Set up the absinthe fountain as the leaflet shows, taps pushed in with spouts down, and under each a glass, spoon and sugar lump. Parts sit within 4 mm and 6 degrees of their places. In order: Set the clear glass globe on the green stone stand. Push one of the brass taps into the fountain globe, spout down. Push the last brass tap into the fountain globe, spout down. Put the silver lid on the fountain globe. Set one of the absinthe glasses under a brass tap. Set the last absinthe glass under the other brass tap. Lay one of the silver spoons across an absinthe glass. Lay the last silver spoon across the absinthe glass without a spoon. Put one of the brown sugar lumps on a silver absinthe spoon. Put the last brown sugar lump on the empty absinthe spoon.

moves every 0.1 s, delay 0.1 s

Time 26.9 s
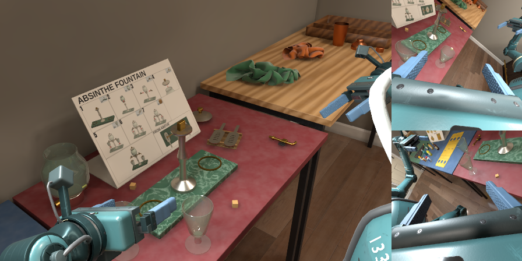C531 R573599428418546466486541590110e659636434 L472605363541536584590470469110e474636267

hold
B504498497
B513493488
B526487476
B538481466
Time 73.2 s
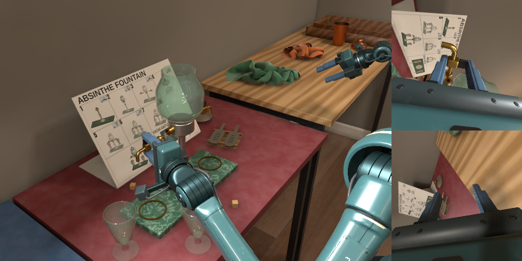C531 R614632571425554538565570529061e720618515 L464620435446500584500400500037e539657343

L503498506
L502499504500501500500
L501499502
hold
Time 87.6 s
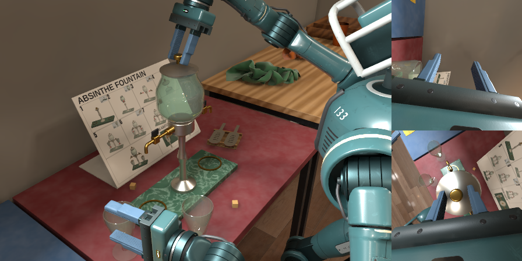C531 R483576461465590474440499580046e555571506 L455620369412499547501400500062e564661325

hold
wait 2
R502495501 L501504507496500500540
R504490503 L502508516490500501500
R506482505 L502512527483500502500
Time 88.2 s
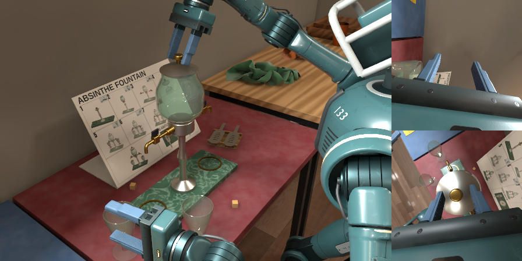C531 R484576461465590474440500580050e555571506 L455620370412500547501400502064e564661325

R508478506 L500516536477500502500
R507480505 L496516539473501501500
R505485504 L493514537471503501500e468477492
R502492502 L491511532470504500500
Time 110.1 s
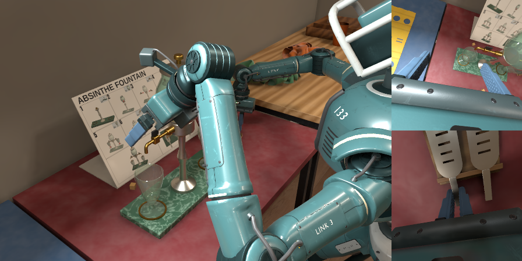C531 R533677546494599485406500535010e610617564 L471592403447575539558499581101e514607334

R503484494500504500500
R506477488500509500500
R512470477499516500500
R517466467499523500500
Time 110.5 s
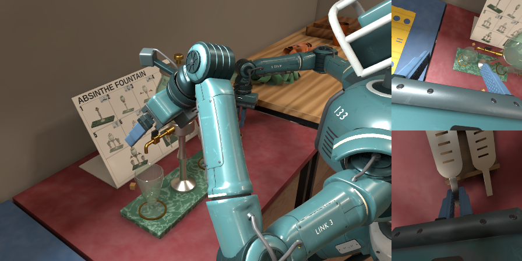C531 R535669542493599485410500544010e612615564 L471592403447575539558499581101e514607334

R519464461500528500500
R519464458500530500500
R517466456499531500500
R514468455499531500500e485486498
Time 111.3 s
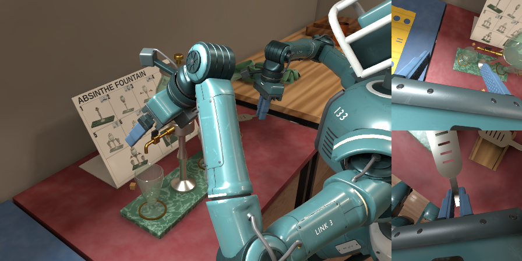C531 R546641505483599497478500598010e606604563 L471592403447575539558499581101e514607334

R491486455499532500500
R485491455499532500500
R479497455499532500500
R474500456499530500500e450482459
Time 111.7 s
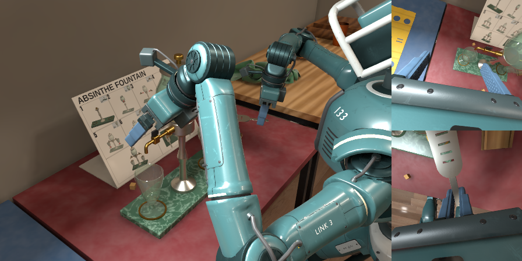C531 R541636486484599504526500597010e582595553 L471592403447575539558499581101e514607334

R470504464500526500500
R469507475500521501500
R471507492499513501500
R475505505499507501500
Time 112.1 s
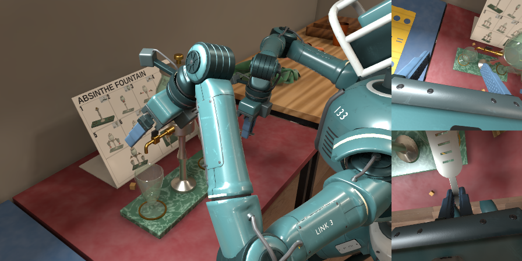C531 R529638472486599510558500581010e564590537 L471592403447575539558499581101e515607334

R482504509
R488502507
R495501504
hold
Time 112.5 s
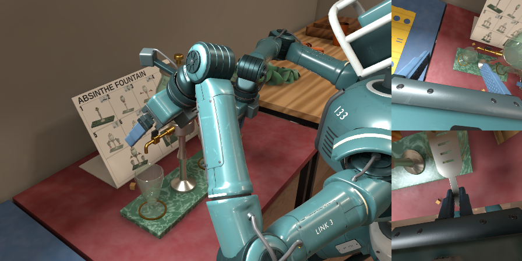C531 R522639475486599510561500579010e562591536 L471592403447575539558499581101e515607334

hold
hold
R499501501
R498503501501500499500
R497506501
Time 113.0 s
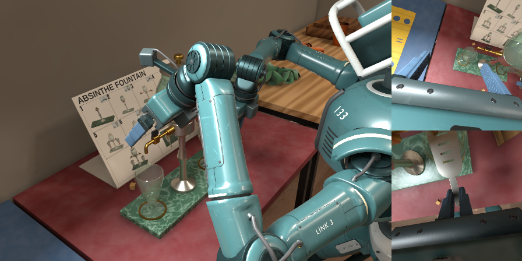C531 R521640475486599510561500579010e563592536 L471592403447575539558499581101e515607334

R498508501501501499500
R499508501
R499506501
hold
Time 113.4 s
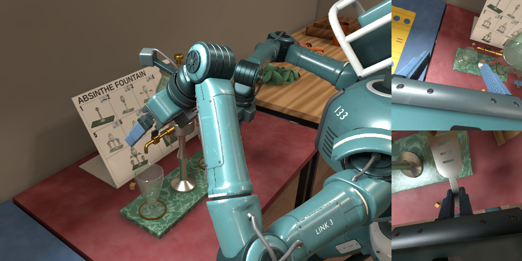C531 R521643476488599512562499579010e562593536 L471592403447575539558499581101e515607334

R500501500500500500521
hold
hold
hold
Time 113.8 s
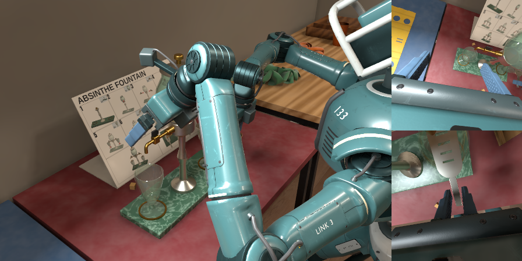C531 R520643476488599512562499579025e562593536 L471592403447575539558499581101e515607334

hold
hold
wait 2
R500495500
R501489500
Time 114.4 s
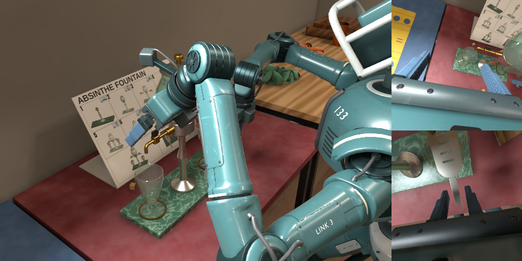C531 R520643476488599512562498579031e562593536 L471592403447575539558499581101e515607334

R502482502499498500500
R501479506499495501500
R500485519499488502500
R498494532498481503500
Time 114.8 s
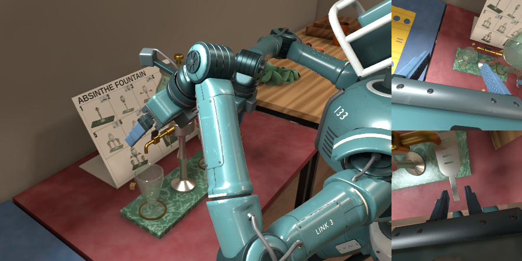C531 R521635478486599510557500582031e563591537 L471592403447575539558499581101e515607334

R496504543497476505500
R496511548497472506500
R497515550498470505500
R497516550498469505500
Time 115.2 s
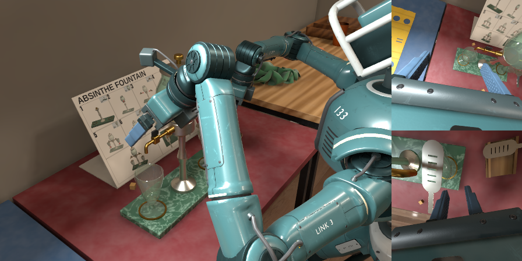C531 R520638497477597498522507597031e578597551 L471592403447575539558499581101e515607334

R497517548499469506500
R499518547499469506500
R499519545499469506500
R500520544499469506500
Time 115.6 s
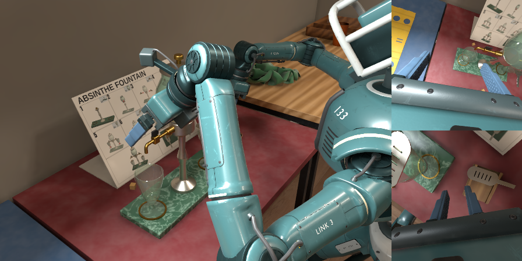C531 R519645518473595484475509596031e597606561 L471592403447575539558499581101e515607334

R501521543499469506500
R501521542499469506500
R502522541499469506500
R503522539499470506500e501506500
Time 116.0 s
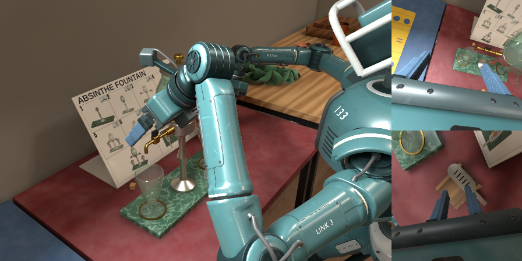C531 R519655537476592470434507574031e606612563 L471592403447575539558499581101e515607334

R503521536498471506500
R503519533498474506500
R503514524498480505500
R502509515499487503500
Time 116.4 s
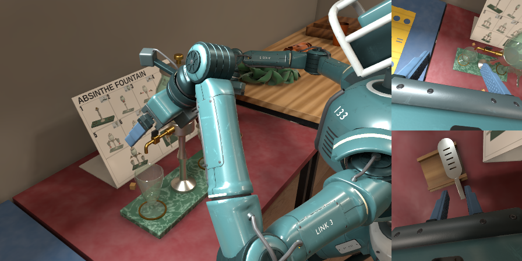C531 R521663553482589458409502542031e605616563 L471592403447575539558499581101e515607334

R501504507500493501500
hold
hold
R499504498
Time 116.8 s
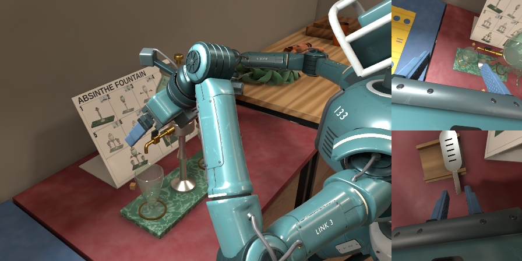C531 R521665555485588455406500534031e603617562 L471592403447575539558499581101e514607334

R498509497
R497516494
R497520492
R497519491500500501500
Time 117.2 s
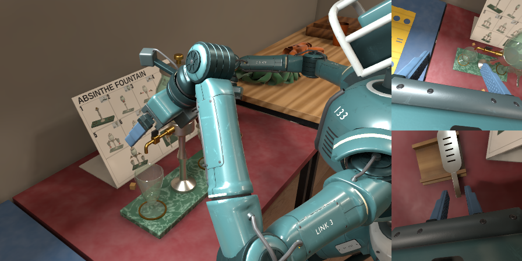C531 R520670553485588456406501534031e602618562 L471592403447575539558499581101e514607334

R497515492
R498510495
R499506498
hold
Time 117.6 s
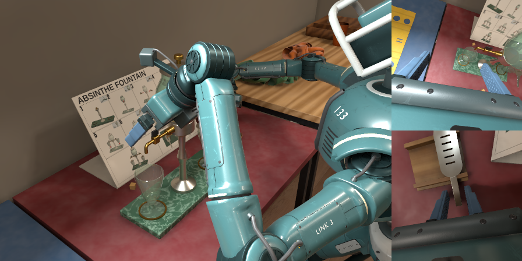C531 R519676550484588456406500534031e602621561 L471592403447575539558499581101e514607334

R500500500
R500500500500500500468
R500500500
hold
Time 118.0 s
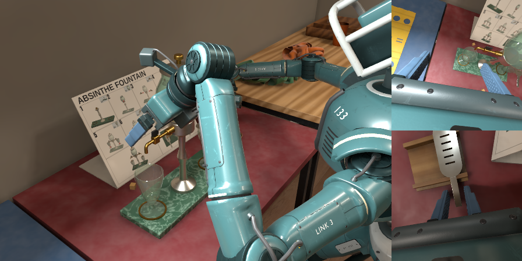C531 R519676550484588456406500534024e602621561 L471592403447575539558499581101e514607334

hold
hold
hold
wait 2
R500497500
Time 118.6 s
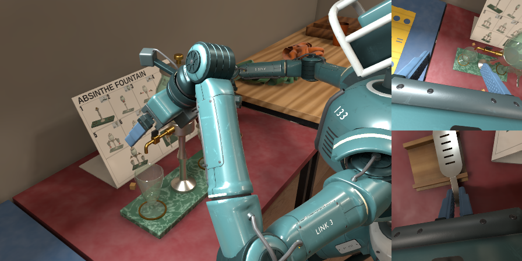C531 R519676550484588456406500534010e601621561 L471592403447575539558499581101e514607334

R500494500
R500490500
R500489500
R500491500
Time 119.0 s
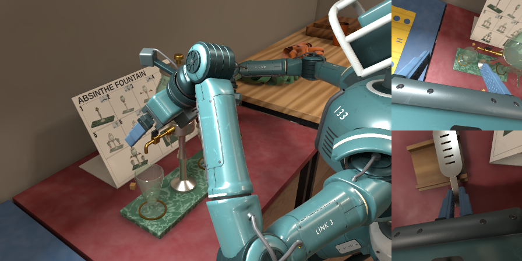C531 R519673550484588456406500534010e602621562 L471592403447575539558499581101e514607334

R500493500
R500496500
hold
hold
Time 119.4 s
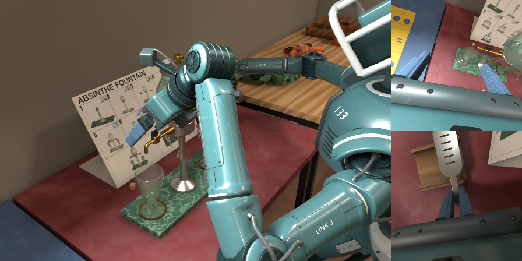C531 R519671550484588456406500534010e602619562 L471592403447575539558499581101e514607334

R500500500 B500501499
B499503498
B498505495
B498508493
B498511490
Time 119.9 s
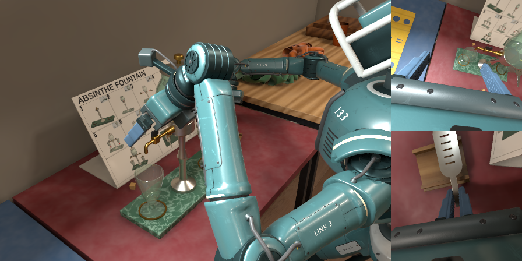C531 R521671550484588456406500535010e603619561 L471592403447575540559499581101e514607334

B497513488
B497516485
B496519483
B496521481
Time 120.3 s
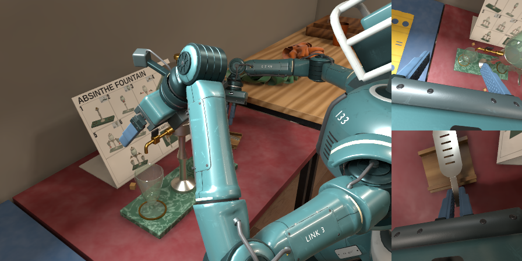C531 R524671547482588457408500538010e606620555 L468592402449575542562499578101e509607332

B495523479
B495525477
B494528475
B494530473
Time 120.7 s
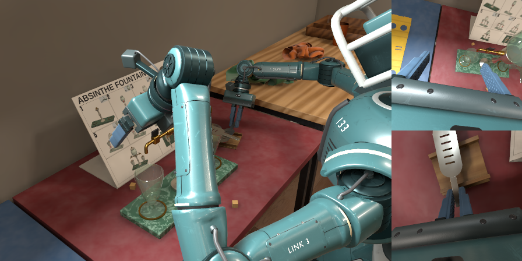C531 R530671542479588458410500544010e612620545 L465592401452575545567499574101e501607328

B494531471
B494532470
B493534469
B493536468
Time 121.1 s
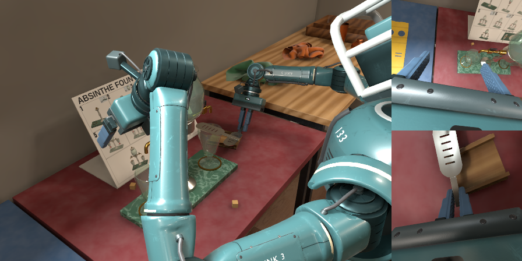C531 R537671535475588460415500552010e619620531 L460592400456575549574499568101e490607324

B493537467
B493538466
B493538465
B492539464
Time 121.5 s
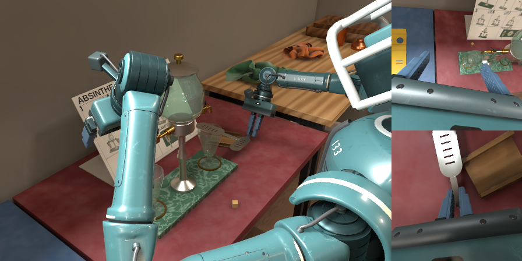C531 R545671525471588463421500561010e626620513 L454592400462575553580499560101e476607321

B492539464
B493540464
B493540464
B492540464
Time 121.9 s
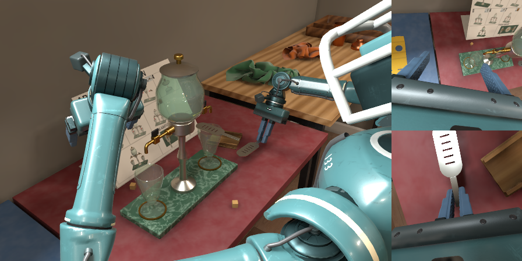C531 R552671514467588466428500569010e631619494 L447592400468575557586499550101e461607319

B492539465
B493538465
B493537466
B493536467
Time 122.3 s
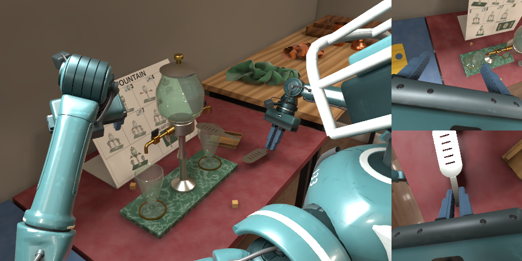C531 R557671503464588470436500577010e634619474 L441592401474575561591499541101e446607319

B493535468
B493534469
B494533470
B494531472
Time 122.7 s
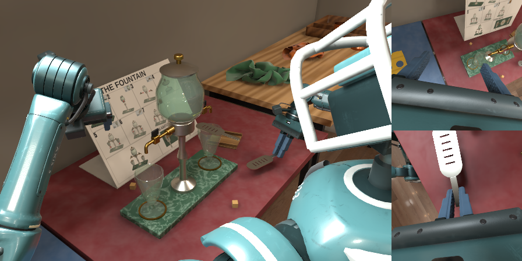C531 R561671493461588474444500583010e635619455 L436592402480575563595499532101e432607320

B494529473
B494527475
B495525477
B496523480
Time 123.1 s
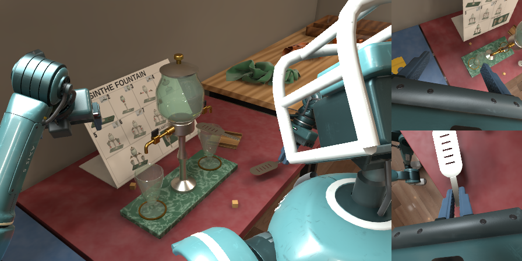C531 R564670484459588477450500587010e634620440 L431592403485575564597499524101e421607323

B496520482
B496518484
B496516485
B497513488
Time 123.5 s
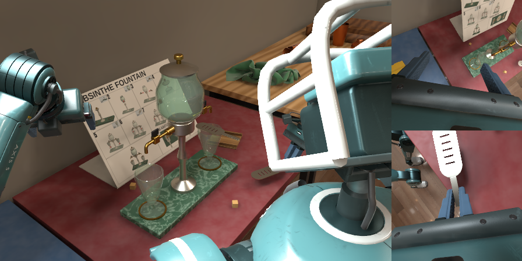C531 R565671478458588479455500589010e633620430 L428592404489575565598499519101e413607324

B498510491
B499507493
B499504496
hold
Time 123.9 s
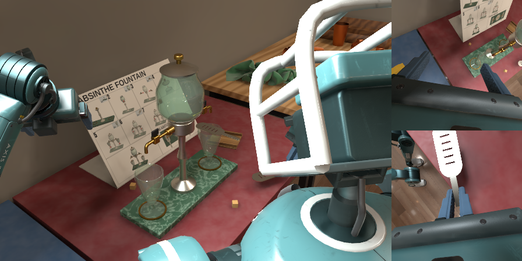C531 R566671475457588480458500591010e632619424 L427592405491575565599499516101e409607326

hold
hold
hold
hold
R494497495500502500500
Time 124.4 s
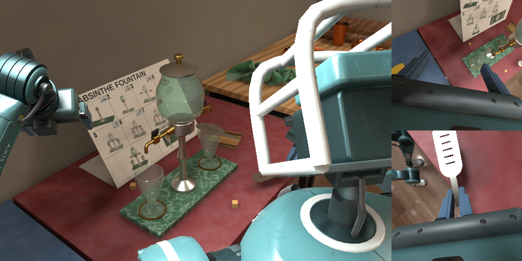C531 R566671475457588480458500591010e632619424 L427592405491575565599499516101e409607326

R486493488500504500500
R476486479500507500500
R467481472500510500500
R461477467500512500500
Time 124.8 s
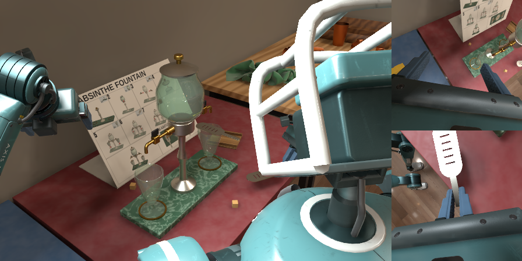C531 R560667469456588483463500593010e634619423 L427592405491575565599499516101e409607326

R459475465500514501500
R458473465500515501500
R458472466499516501500
R457472466499517501500e481486512
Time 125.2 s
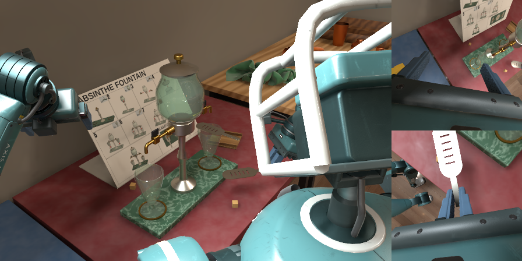C531 R542657455454588493483499599010e633616424 L427592405490575565599499516101e409607326

R458472467499517500500
R457473467499518500500
R456475467500520500500
R455479467500521500500
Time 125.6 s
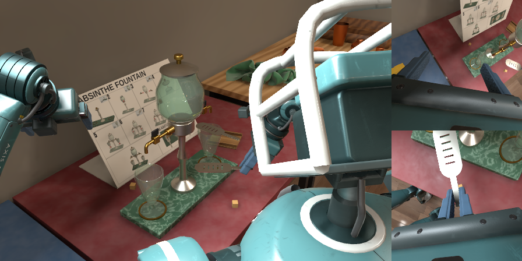C531 R523645440453588504509500600010e622609430 L427592405490575565599499516101e409607326

R453483468499522501500
R452488469499522501500
R452493470500521501500
R455499476500518501500e439485496
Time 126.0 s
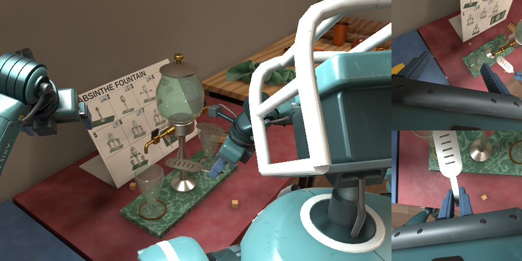C531 R502637426457589519540500591010e597601436 L427592405490575565599499516101e409607326

R459503485500514501500
R466504498500509501500
R474505507500504500500
R483503509
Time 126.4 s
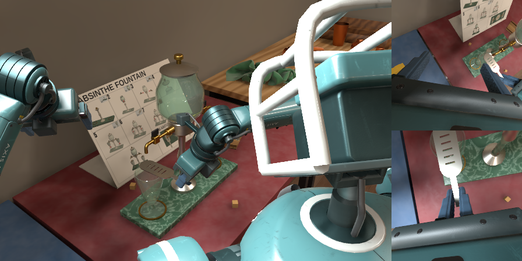C531 R484638420462588528559499581010e574597433 L427592405490575565599499516101e409607326

R490502507
R495501504
hold
hold
